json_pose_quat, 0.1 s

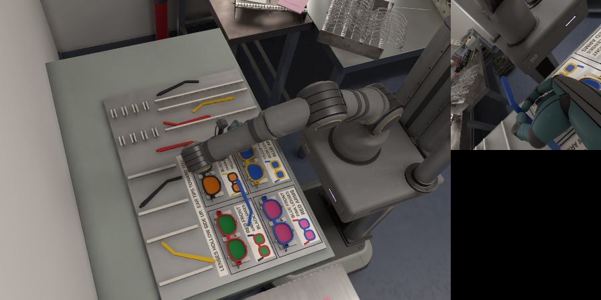R 351 -129 116, -48 -85 -23, -71 53 -47, 0, tips 16 29 91, 17 45 92, 5 38 52. Base. Camera 715 460 1088, -25 -46 -85, -93 35 9
{"arm": {"position": [0.351, -0.129, 0.116], "rotation": [0.441, 0.217, -0.754, 0.435], "gripper": 0.000, "thumb": [0.016, 0.029, 0.091], "index": [0.017, 0.045, 0.092], "middle": [0.005, 0.038, 0.052]}, "base": [0.000, 0.000, 0.000]}

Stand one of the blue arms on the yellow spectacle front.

{"arm": {"position": [0.343, -0.133, 0.121], "rotation": [0.468, 0.325, -0.682, 0.459], "thumb": [0.017, 0.035, 0.088], "index": [0.017, 0.040, 0.088]}}
